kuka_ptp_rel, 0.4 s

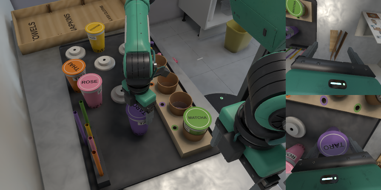R joints 81 0 -92 71 -98 85 -129, 609 113 865, 0 0 -100, -34 94 0, 90. L joints 101 69 -83 99 97 -106 30, 547 453 1096, 0 -1 -100, 1 100 -1, 99. Torso joints 610. Camera 764 569 1516, -23 -61 -76, -94 35 -1

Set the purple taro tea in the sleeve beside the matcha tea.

R: PTP_REL {A1 2.53, A2 0.70, A3 1.53, A4 2.33, A5 1.97, A6 2.52, A7 0.28}
R: GRIP(84.8)
L: PTP_REL {A1 0.03, A2 0.11, A3 0.03, A4 0.17, A5 0.03, A6 -0.01, A7 0.07}
